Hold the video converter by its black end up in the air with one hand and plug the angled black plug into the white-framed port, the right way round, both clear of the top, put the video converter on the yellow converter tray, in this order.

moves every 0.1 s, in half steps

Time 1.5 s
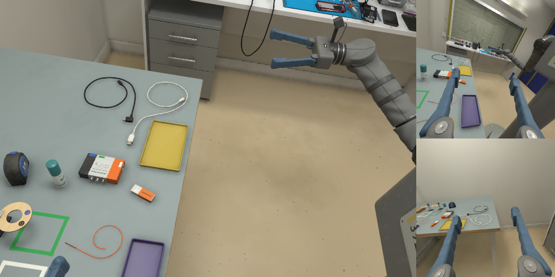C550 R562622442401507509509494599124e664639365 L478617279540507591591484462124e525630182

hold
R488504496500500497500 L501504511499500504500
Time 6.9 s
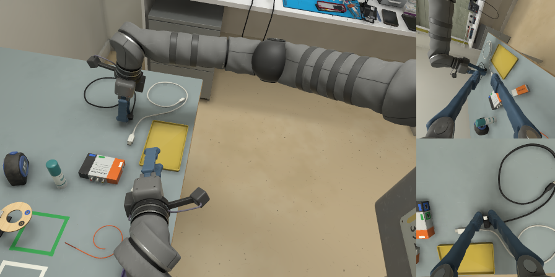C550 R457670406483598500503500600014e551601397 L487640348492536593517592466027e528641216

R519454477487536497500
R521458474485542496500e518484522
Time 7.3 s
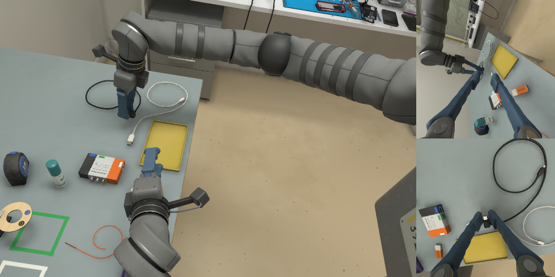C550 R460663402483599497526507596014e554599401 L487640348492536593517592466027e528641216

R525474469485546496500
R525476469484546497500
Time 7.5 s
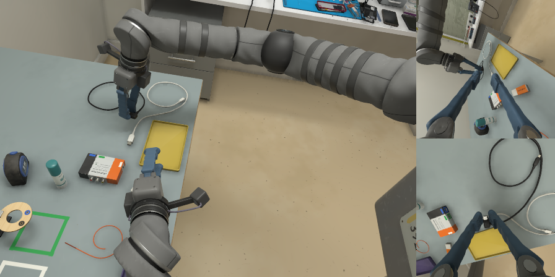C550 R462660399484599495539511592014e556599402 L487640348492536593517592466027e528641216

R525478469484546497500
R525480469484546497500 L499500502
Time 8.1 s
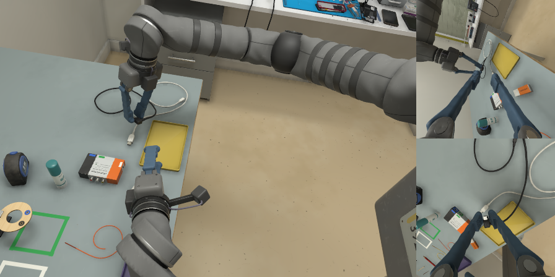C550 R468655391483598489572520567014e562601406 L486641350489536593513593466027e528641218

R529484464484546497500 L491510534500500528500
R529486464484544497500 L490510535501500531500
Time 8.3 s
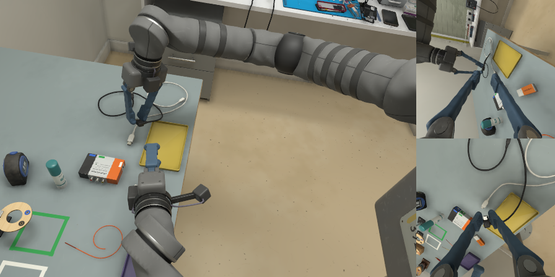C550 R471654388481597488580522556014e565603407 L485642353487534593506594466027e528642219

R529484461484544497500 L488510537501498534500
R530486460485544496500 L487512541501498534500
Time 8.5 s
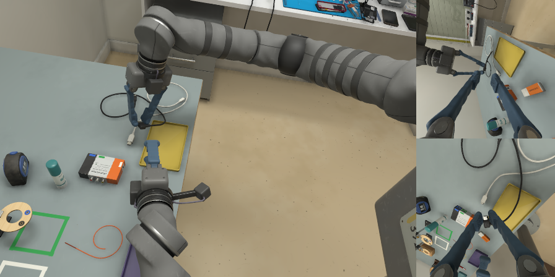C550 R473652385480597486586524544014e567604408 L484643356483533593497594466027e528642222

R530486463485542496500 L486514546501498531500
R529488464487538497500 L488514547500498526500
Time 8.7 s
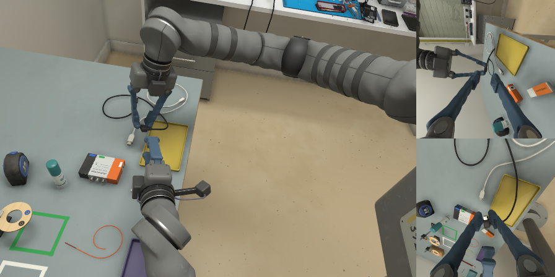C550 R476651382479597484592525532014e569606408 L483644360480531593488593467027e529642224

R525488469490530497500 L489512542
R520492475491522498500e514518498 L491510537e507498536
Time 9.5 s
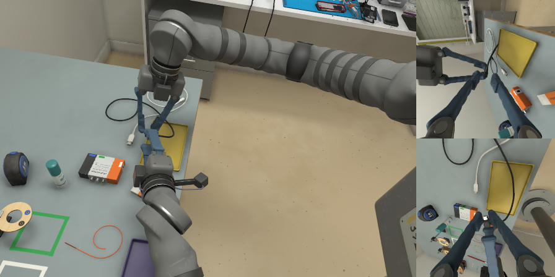C550 R479650377478596483596525515014e572609408 L482646367477529593482592466027e530642231

L492508522496502502500
L490510528496502502500
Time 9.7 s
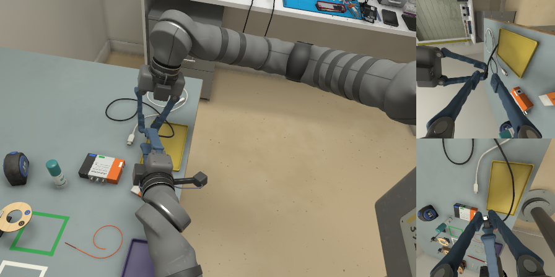C550 R479650377478596483596525515014e572609408 L481646368477530593481592466027e529641232

L494510526
L495506519
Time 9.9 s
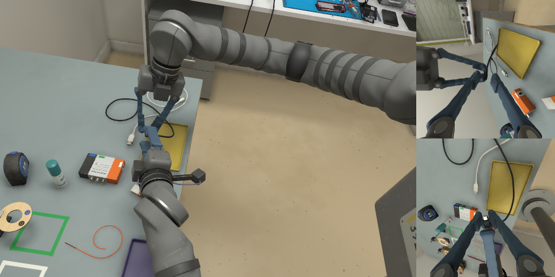C550 R479650377478596483596525515014e572609408 L481647370478531593481592465027e528639235

L496504515
hold
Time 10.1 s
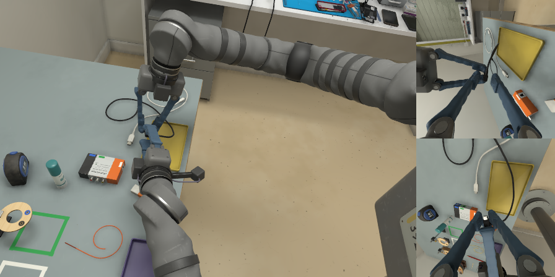C550 R479650377478596483596525515014e572609408 L480648372478531593481592465027e528639236

hold
hold
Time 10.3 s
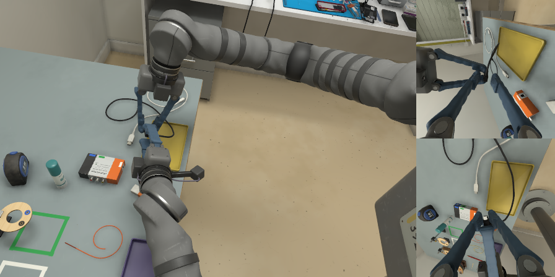C550 R479650377478596483596525515014e572609408 L480648372478531592481592465027e528639236

L500500500500500500473
hold
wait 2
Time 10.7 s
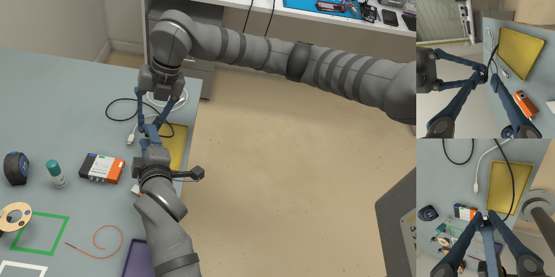C550 R479650377478596483596525515014e572609408 L480648372478531593481592465025e528639236

hold
hold
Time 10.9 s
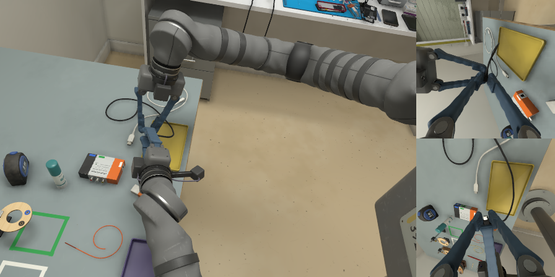C550 R479650377478596483596525515014e572609408 L480648372478531593481592465009e528639236

hold
hold
R500500500500500500515
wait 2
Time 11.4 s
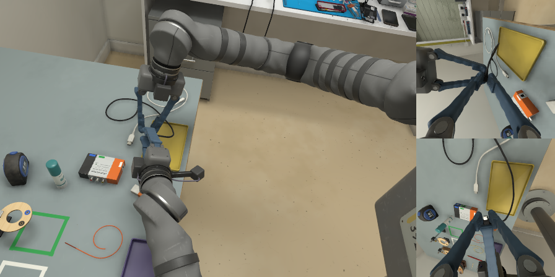C550 R479650377478596483596525515014e572609408 L480648372478531592481592465009e528639236

hold
hold
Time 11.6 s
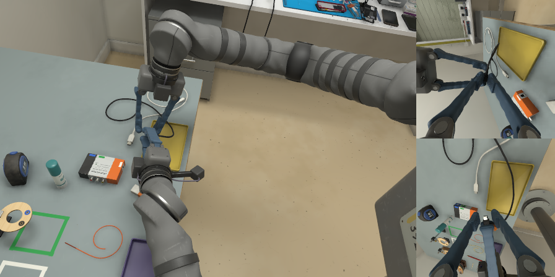C550 R479650377478596483596525515029e572609408 L480648372478531592481592465009e528639236

hold
R498494509 L502498494
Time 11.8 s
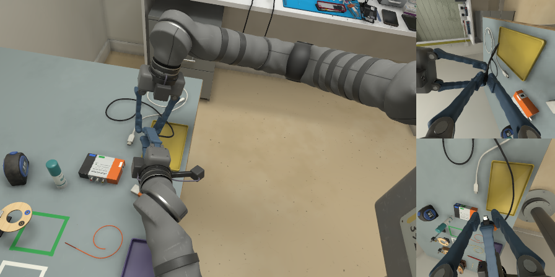C550 R479650377478596483596525515029e572609408 L480648372478531592481592465009e528639236

R496482525 L505496481
R486472533503494503500 L511494468500498497500
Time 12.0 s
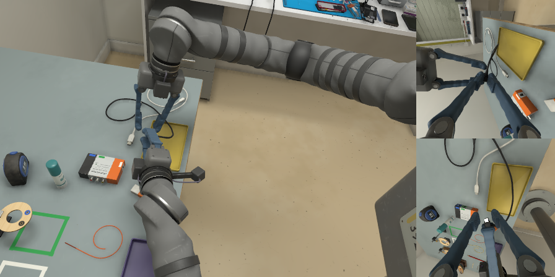C550 R479648379478596483596525515029e572608408 L481648371478531592481592465009e528639235

R473470530509486505500 L515492458502498491500
R463476517515476507500 L519494461505496484500
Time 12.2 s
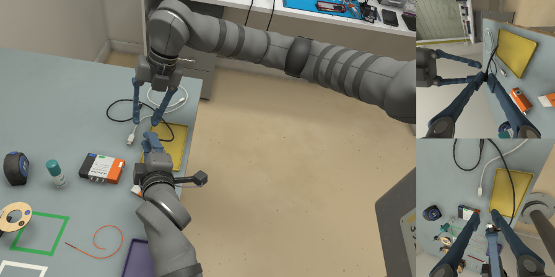C550 R477646382477596484594526520029e571606409 L482647367478531592483592465009e529641232

R456486503521468509500e467466496 L518498468509494476500
R455496492522462510500e467470494 L516502477510492472500
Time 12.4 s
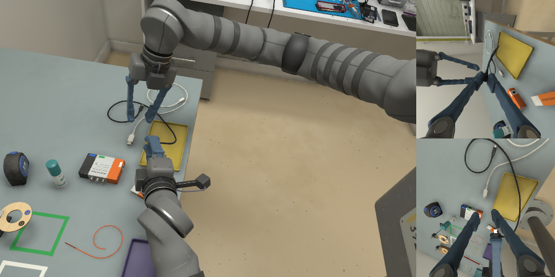C550 R474645382476596487592527528029e568604408 L483647365478531593488593466009e531642230

R453502485524460512500 L515504484509492469500
R454506478526460513540 L514506488509492469500
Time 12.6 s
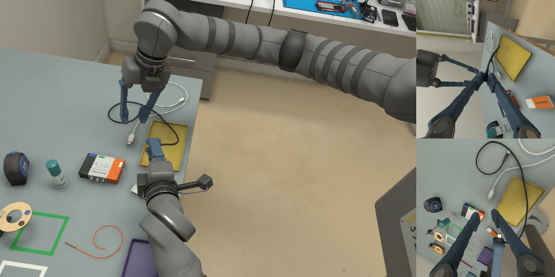C550 R470645381475596491587527540029e565601408 L484647364478530593498595469009e533644229

R453508475526460513540e470486486 L512508492511492470500e536524503
R454512474526460513540e472484487 L512508494511492470500
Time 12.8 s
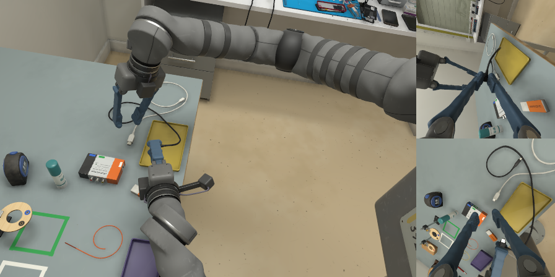C550 R465646378471596496579526555043e562600406 L486648363479529593509596472009e535646229

R454512471524462512540 L512508494509490469500
R455516469524462512532 L513508497508490471500
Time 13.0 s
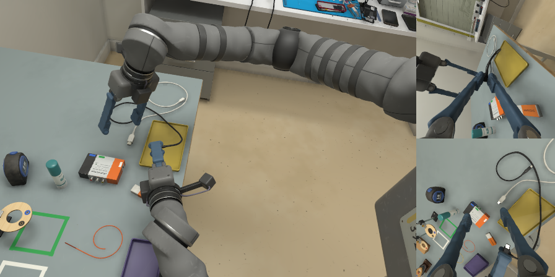C550 R461647376469595499572524565078e560599405 L487649362479528594518595475009e539648229

R455518466523460513500e474494484 L511510499508490471500
R455522469524460514500e476490486 L513512500509492469500
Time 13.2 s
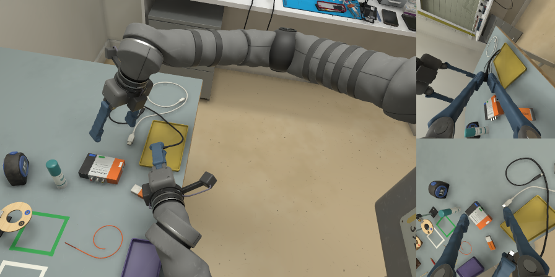C550 R458648374466594501565523572088e557599403 L487649362479528594525594477009e541650230

R455524469524460514500 L512512502509492469500
R457528468526460513500 L512512502509492469500
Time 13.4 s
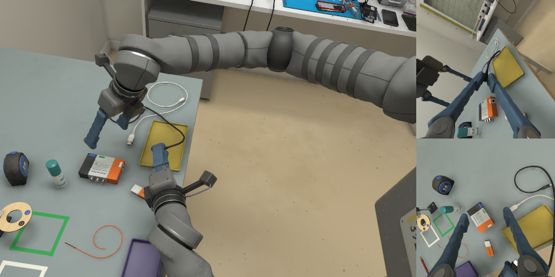C550 R454651371461592504553518583088e555598402 L489650362479527594536591482009e544651231

R455528466524460512500 L509512502511490470500
R456532465524460512500 L510514503511490470500
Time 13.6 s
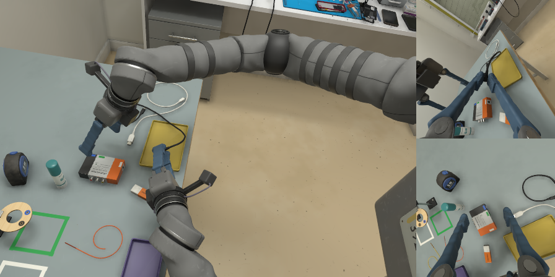C550 R450653368458591506542514590088e553598400 L490651362479526594544588485009e547652232

R458538466524460512500e481508479 L512514504511490470500
R461544469523462513500e484504482 L512514504508492471500
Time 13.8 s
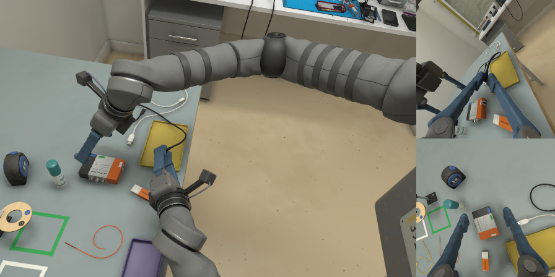C550 R446656365455589507531508595088e551599398 L490653363479525594552585489009e550653233

R466546472521466512500 L512514504509492473500
R474546479517472511500 L511512506506494477500
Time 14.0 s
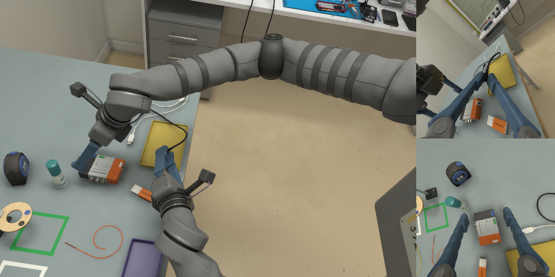C550 R443660363451587508521503598088e550599397 L492654363479525595559580492009e552654235

R481544485512482507500 L507510503505494484500
R488536493 L506508502503496490500
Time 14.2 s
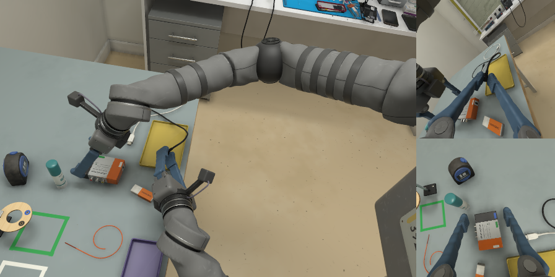C550 R442664362449586508516500599088e549601395 L492655363478524595563578494009e554655235

R493520497502496501500 L504504501502498494500
L502502501
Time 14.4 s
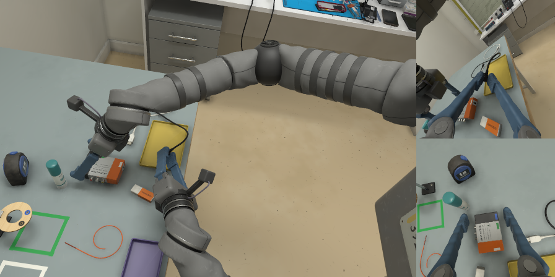C550 R441666362449585508515500599088e549602394 L492655364478524595564577495009e555655236

hold
hold
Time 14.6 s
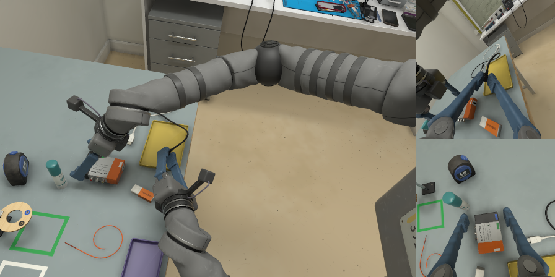C550 R441666362449585508515500599088e549603394 L492655364478524595564577495009e555655236

hold
hold
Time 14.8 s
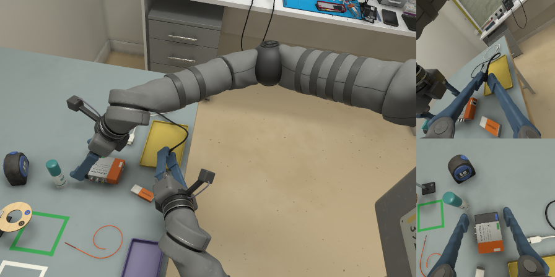C550 R441666362449585508515500599088e549603394 L492655364478524595564577495009e555655236

hold
R502520501
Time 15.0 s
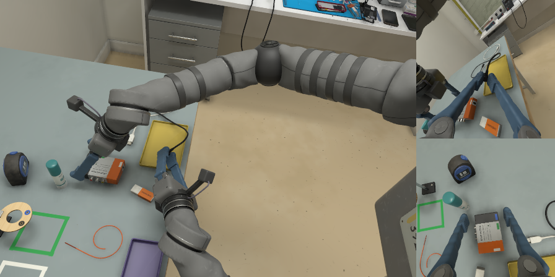C550 R441666362449585508515500599088e549603394 L492655364478524595564577495009e555655236

R502536501
R502544501
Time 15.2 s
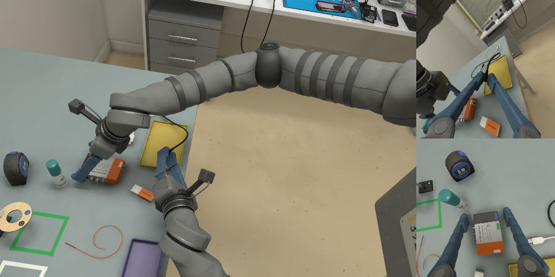C550 R442669362449586508515500599088e549604394 L492655364478524595564577495009e555655236

R502534501
R502520501
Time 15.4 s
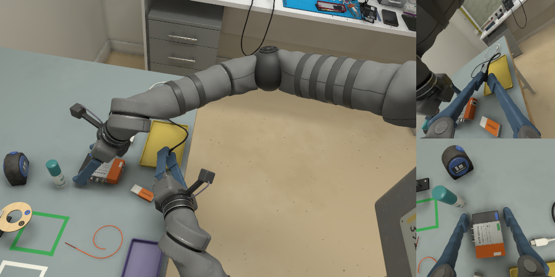C550 R442671362449585508515500599088e549605393 L492655364478524595564577495009e555655236

hold
hold
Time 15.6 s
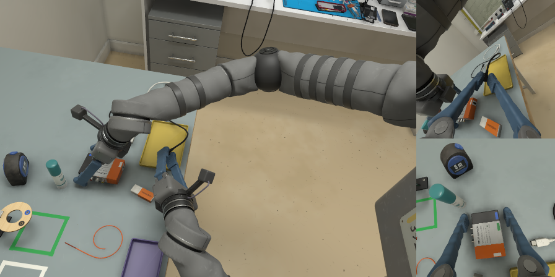C550 R442673362449585508515500599088e550606393 L492655364478524595564577495009e555655236

R500500500500500500464
hold
hold
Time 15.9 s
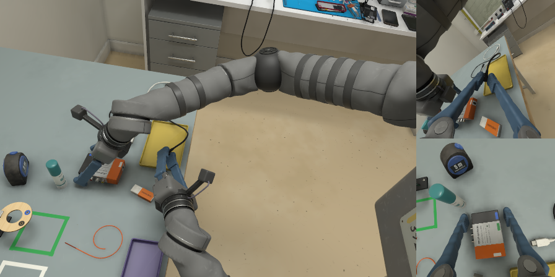C550 R442673362449585508515500599085e550606393 L492655364478524595564577495009e555655236

hold
hold
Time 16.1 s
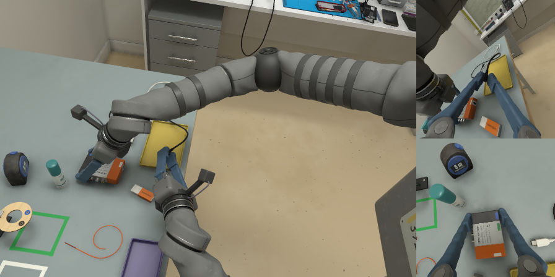C550 R442673362449585508515500599064e550606393 L492655364478524595564577495009e555655236

hold
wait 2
R502480501
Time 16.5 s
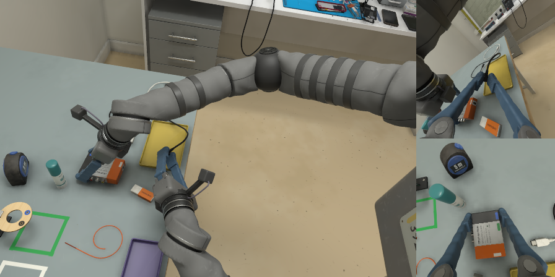C550 R442673362449586508515500599064e550606393 L492655364478524595564577495009e555655236

R503458505500502500500
R510436516496510502500
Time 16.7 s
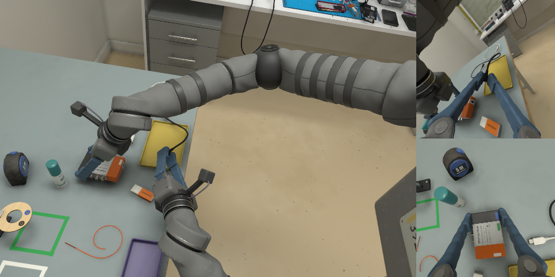C550 R442669362448585508516500599064e550605394 L492655364478524595564577495009e555655236

R518430525490518500500
R522436533483528502500
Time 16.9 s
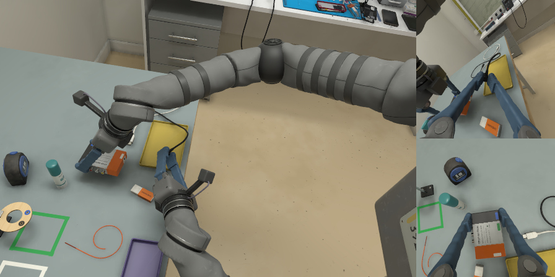C550 R444663364448585509522503598064e551602396 L492655364478524595564577495009e555655236

R527446537479536501500
R530460539478542502500
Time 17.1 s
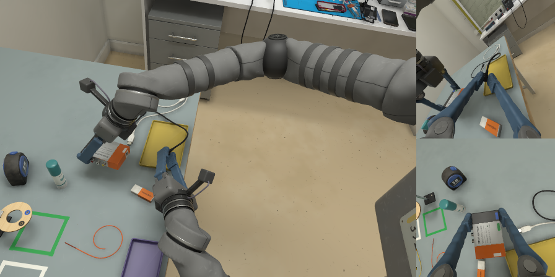C550 R446658368449585509532510594064e553601399 L492655364478524595564577495009e555655236

R531468541478544502500
R530476542478544502500
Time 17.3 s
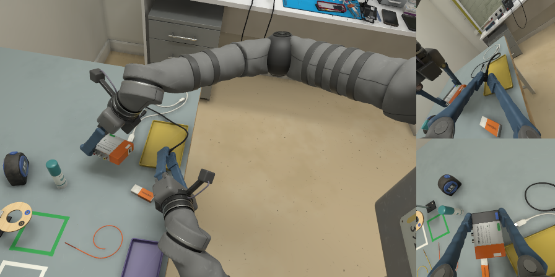C550 R449656371449586510544516589064e556600401 L492655364478524595564577495009e555655236

R530480542476544501500
R529482544478544502500
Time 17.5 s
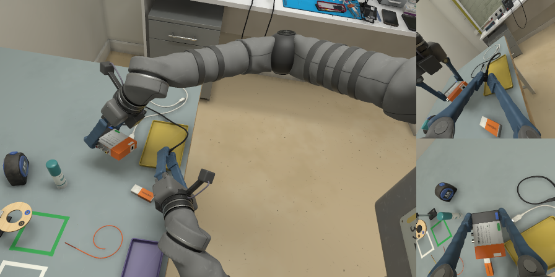C550 R451654375450586510554522581064e558600404 L492655364478524595564577495009e555655236

R532486543478544502500
R532488543478544502500
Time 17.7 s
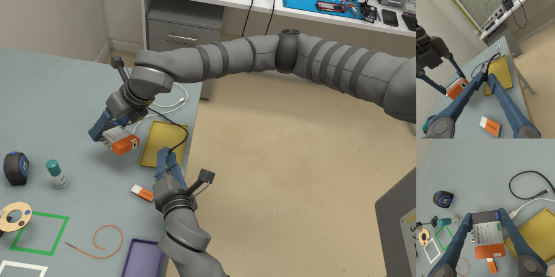C550 R454653378450586511564528572064e561601405 L492655364478524595564577495009e555655236

R533490545478544502500
R533492545478544502500
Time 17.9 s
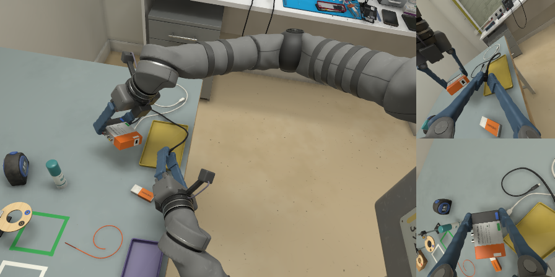C550 R456652382451586512572533561064e564601407 L492655364478524595564577495009e555655236

R534494548478544502500 L499498502
R534494548476544504500 L493490502499498494500
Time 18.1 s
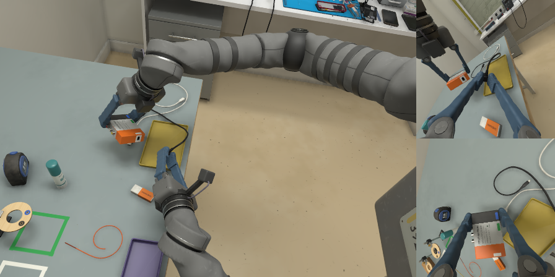C550 R459652386452587512579537549064e567601409 L492655364478524595564576495009e555655236

R535496549478544502500 L485478503498496486500
R537496550479544504500 L477468507499494476500
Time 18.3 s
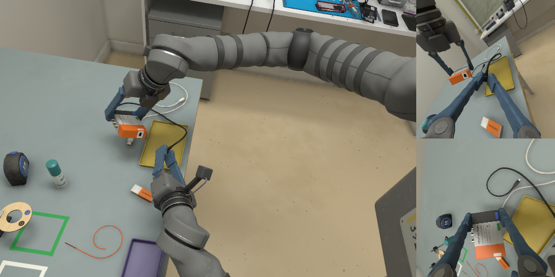C550 R462652390452587513584541536064e570602411 L491653364478525594568574496009e555655237

R537498553479544504500 L472460509498492470500e464478520
R537500550481540505500 L469458513499490463500e457474525
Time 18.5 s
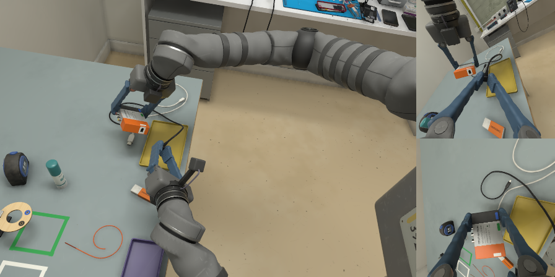C550 R464651393453587513586543526064e574602412 L489651365479527594572569497009e552653239

R535500549482536503500 L466456516497490462500e452470525
R530500542485528503500 L467460519499490463500e450466527
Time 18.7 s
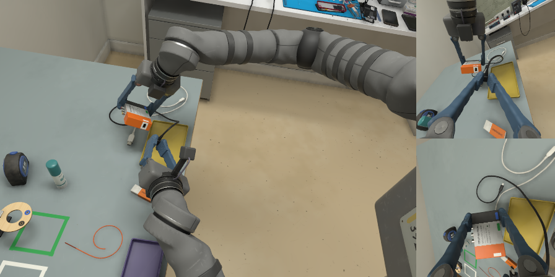C550 R468652398453587514588546511064e577602414 L486646366479531593581558499009e548651241

R524500534489522501500 L467466522498490468500e447464521
L473476527499492476500e449464515
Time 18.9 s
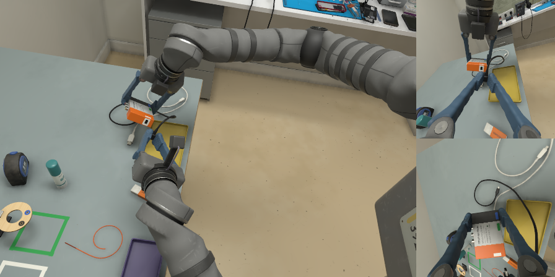C550 R470652401453587514588546504064e580602415 L483643368479533592586550501009e544648243

R507498511497506500500 L478486531e454468512
L487494523e471478507
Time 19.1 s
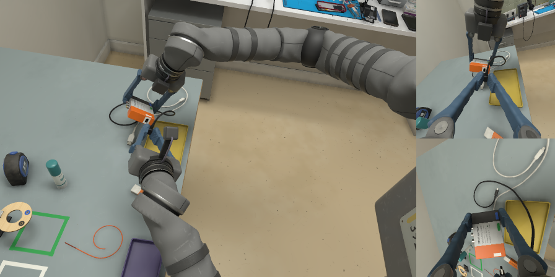C550 R470652402454587514588546503064e581602415 L482642370480534592588548502009e540645244

L493498512e485488503
R501500498
